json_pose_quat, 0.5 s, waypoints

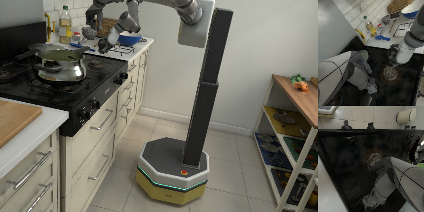R 596 107 1021, 79 -32 -52, -10 77 -63, 73, tips 11 5 134, 26 96 135, 7 93 136, -11 46 60. L 575 287 1144, -10 -2 -99, -82 57 7, 6, tips 17 -35 123, 18 -67 124, 7 -47 80, -11 -44 71. Base. Camera 46 1735 1408, 7 -91 -40, -98 -14 15
{"right": {"position": [0.596, 0.107, 1.021], "rotation": [0.404, -0.193, 0.849, -0.280], "gripper": 0.073, "thumb": [0.011, 0.005, 0.134], "index": [0.026, 0.096, 0.135], "middle": [0.007, 0.093, 0.136], "ring": [-0.011, 0.046, 0.060]}, "left": {"position": [0.575, 0.287, 1.144], "rotation": [0.049, 0.466, -0.883, -0.014], "gripper": 0.006, "thumb": [0.017, -0.035, 0.123], "index": [0.018, -0.067, 0.124], "middle": [0.007, -0.047, 0.080], "ring": [-0.011, -0.044, 0.071]}, "base": [0.000, 0.000, 0.000]}

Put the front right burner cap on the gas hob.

{"right": {"position": [0.602, 0.129, 1.021], "rotation": [0.320, -0.181, 0.904, -0.220], "gripper": 0.058, "thumb": [0.008, 0.014, 0.134], "index": [0.025, 0.088, 0.135], "middle": [0.007, 0.090, 0.135], "ring": [-0.011, 0.047, 0.061]}, "left": {"position": [0.552, 0.383, 1.160], "rotation": [-0.001, 0.377, -0.926, 0.000], "thumb": [0.018, -0.035, 0.123], "index": [0.018, -0.066, 0.123], "ring": [-0.011, -0.044, 0.072]}}
